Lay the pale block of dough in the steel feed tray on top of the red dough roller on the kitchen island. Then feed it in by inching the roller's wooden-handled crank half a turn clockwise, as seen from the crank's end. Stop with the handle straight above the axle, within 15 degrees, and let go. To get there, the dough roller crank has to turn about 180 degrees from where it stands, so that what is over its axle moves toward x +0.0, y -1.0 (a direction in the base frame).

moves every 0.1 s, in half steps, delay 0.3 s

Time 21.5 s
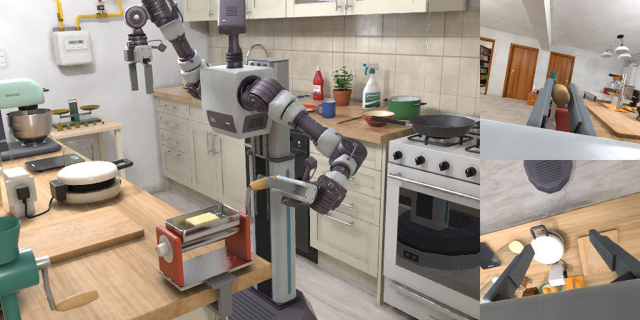C516 R417557662500600500558500419104e430492725 L507595535426457448441505580029e581612635

L513508502
L522512514503502500508
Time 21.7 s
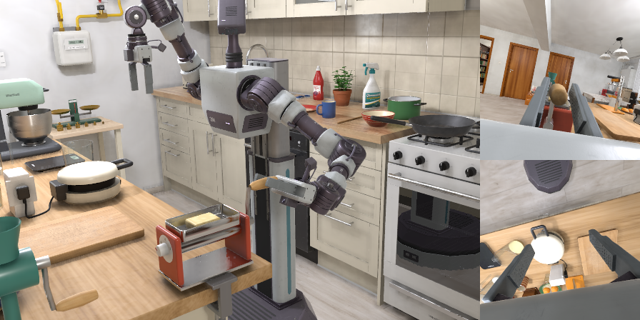C516 R416557662500600500558500419104e430492725 L507595535427457448441502581040e581613635

R501498506 L535516526
L547516538500500500511
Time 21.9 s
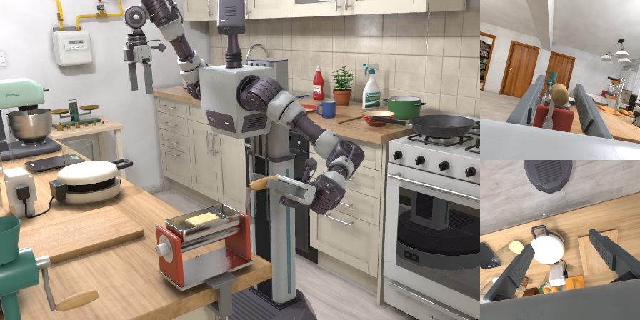C516 R416557662500600500558500419104e430492725 L507596535427457446441499581055e580614635

L563514550
L572508557
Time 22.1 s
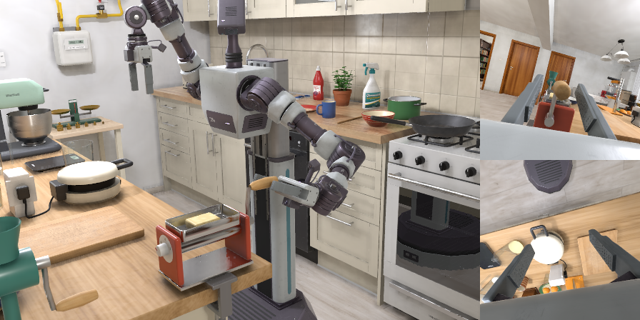C516 R417557662500600500558500419104e430492724 L511598537427458447442499581061e582615638

R500500503 L575502557
R502500501 L570494553
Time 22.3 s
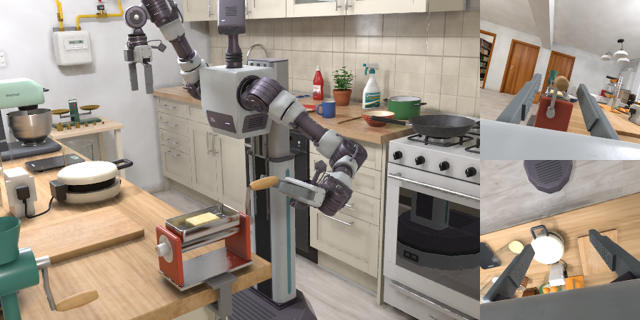C516 R416557662500600500558500419104e430492725 L517599541427458446441498581070e585615644

L559490545
L544490535
